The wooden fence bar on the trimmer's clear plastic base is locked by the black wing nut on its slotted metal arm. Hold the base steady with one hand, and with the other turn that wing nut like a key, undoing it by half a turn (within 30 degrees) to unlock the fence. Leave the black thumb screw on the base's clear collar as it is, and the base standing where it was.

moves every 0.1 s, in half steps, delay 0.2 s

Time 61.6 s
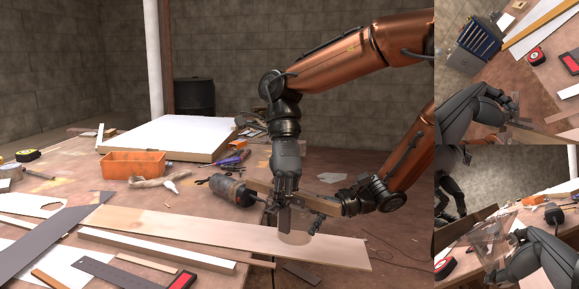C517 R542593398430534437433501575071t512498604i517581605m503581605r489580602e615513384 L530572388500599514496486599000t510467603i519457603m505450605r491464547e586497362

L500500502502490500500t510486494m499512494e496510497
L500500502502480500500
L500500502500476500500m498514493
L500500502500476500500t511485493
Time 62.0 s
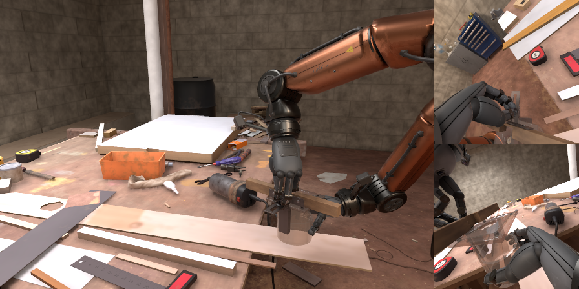C517 R542593398430534437434501575071t512498604i517581605m503581605r489580602e615513384 L530572388499599514492486599000t511466603i519458603m506450605r491464547e585498361

L502500502500476500500
L502500500500476500500t508483493i498508497m501510495
L500500500502476500500t504483492i498511495e492518499
L500498500502476500500t501483492i498513494m501505497
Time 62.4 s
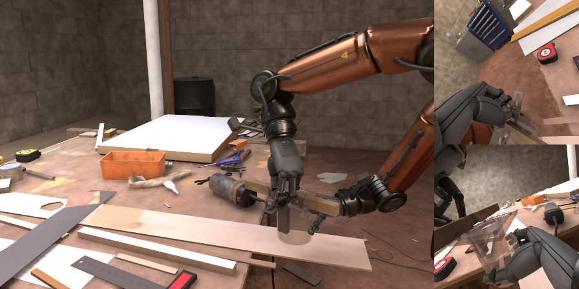C517 R542593398430534438434501575071t514498604i517582605m503581605r489580602e615512384 L530572388496599513474486596000t518466603i520454604m503456603r491464547e584501363

Rt498537496r501494501 L502498498500474500500t499485493
L504498499500472500500t499485494i497511495
L504498499500472502500t498486494m500505498
L504498499500472502500m500505498
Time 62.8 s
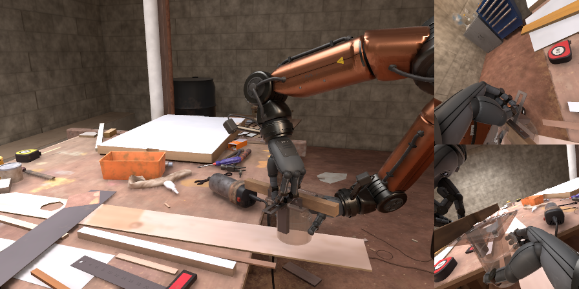C517 R541593398430534438434501575071t514498604i517582605m503581605r489580602e615512384 L530572388494599512457486589000t518466603i521454604m505456603r491464547e583504364

L506498499500476500500
L504498499500480500500t498487495m500504498
L502500500500486500500
Lt497487495
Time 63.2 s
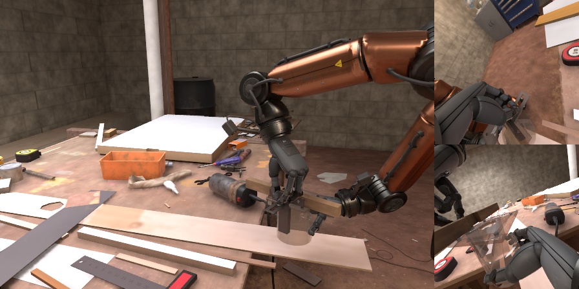C517 R542593398430534437434500575071t512498604i518581605m503581605r490580602e615512384 L531571388492599511441486580000t518466603i520454604m505456603r491464547e583506364

L502498500502498500500
hold
Lt496488495i498510496m500503499
hold
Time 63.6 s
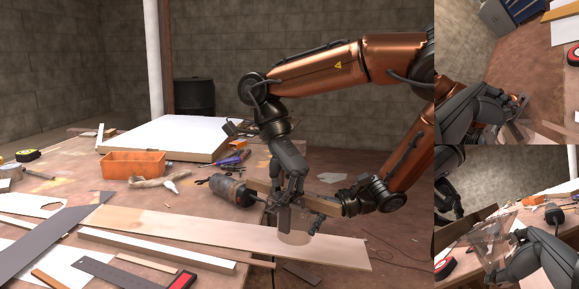C517 R542593398430534437433500575071t512498604i518581605m503581605r490580602e615513384 L531571388491599511437486577000t517466604i520454604m505455603r491464547e582507364

Lt496491496i498508497m500502499
Lt499497499i499503499m500501500
L502496500t501501500i500499500m500499500
L502484498t501502500i500497500m500498500
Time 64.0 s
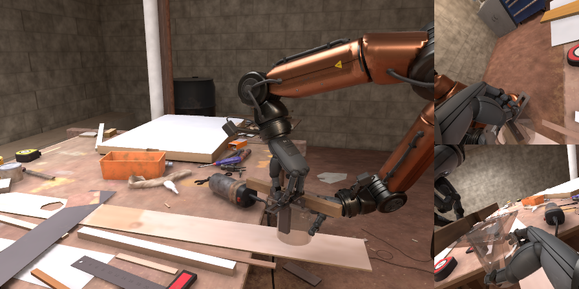C517 R542593398430534437433500575071t512498604i518581605m503581605r490580602e615513384 L531571388491599511437486577000t517467604i520454604m505455604r491464547e582506364

L502472498500506500500
L500476500498542500500
L500488500498580500500t499502500m500498500r500501502
Rt503537497r500495500 L500496498500598500500t497502501m500497501r500501504
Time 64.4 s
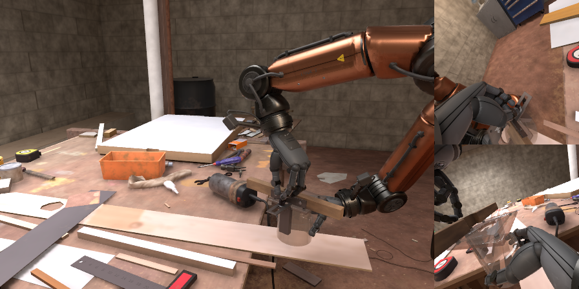C517 R542593398430534437433500575071t510498604i518581605m503581605r490580602e615513384 L531568387492599512442486580004t517469604i520451605m505453604r491464547e583504363

L498496498500602500500t496503501i500499501r500501504
Rt505537497i499476500 L498496500500602502500r500501505
L498496502500602502500t498501500i500499501m500499501r500501504
Rr500493501 L498494502500600500500i500499500r500501504
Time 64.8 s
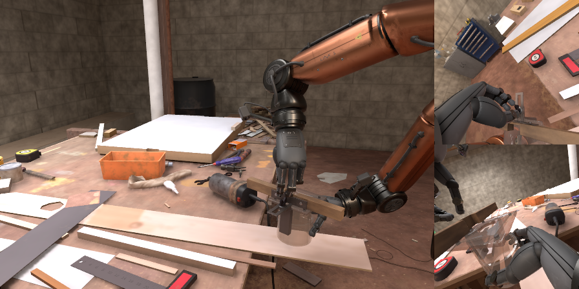C517 R542593398430534437433500574071t510498604i518581605m503581605r490581602e615513384 L531567387501599514509486599008t514471605i520450605m505450605r491465551e587493359

L500496500498600500500
L500496502500602500500e519472440
L500496502500600500500
Rt503538497r500495500 L500496502500600500500
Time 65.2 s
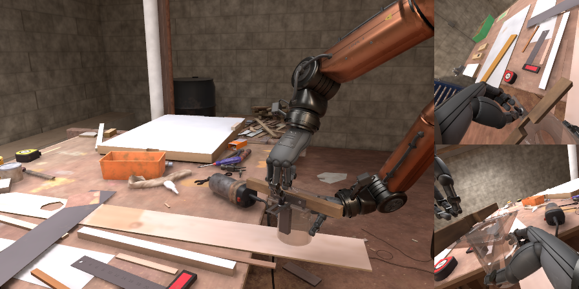C517 R542593398430534437433500574071t512497604i517581605m503581605r489580602e615513384 L531566387510599509575486565010t513472605i520449605m505449606r491466555e592483350

L500496502500602500500
L502496502500600500500e503508436
L502496502500596500500
L500498502500592500500
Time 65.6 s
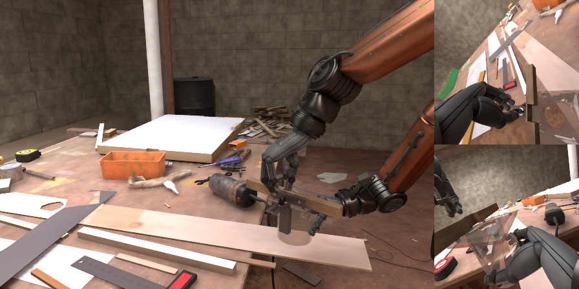C517 R542593398430534437433500574071t512498604i517581605m503581605r489580602e615513384 L531565388514599499599486496010t513472605i520449605m505449606r491466555e595480337

L500498502500586502500
L500498500500560502500
L500500498500534500500
L502500500500514500500
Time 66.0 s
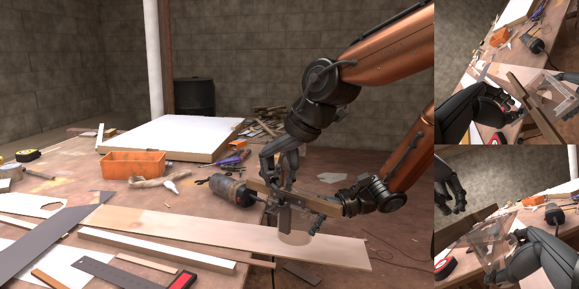C517 R542593398430534437433500574071t512498604i517581605m503581605r489580602e615513384 L531565388510599491577487438010t513472605i520449605m505449606r491466555e593486324

hold
hold
L503512496500504500500
L503524494500508500500
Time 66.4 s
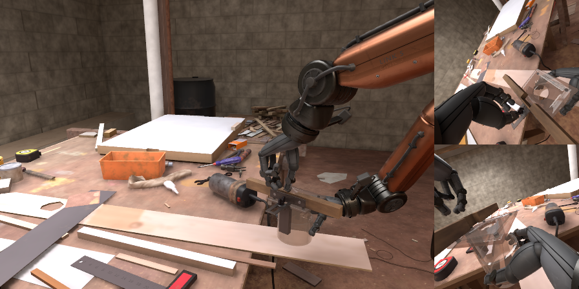C517 R542593398430534437433500574071t512498604i517581605m503581605r489580602e615513384 L531565388509599491571487430010t513472605i520449605m505449606r491466555e592490321

L503528496500506500500e489520492
L502522500
L502514500
L500510500
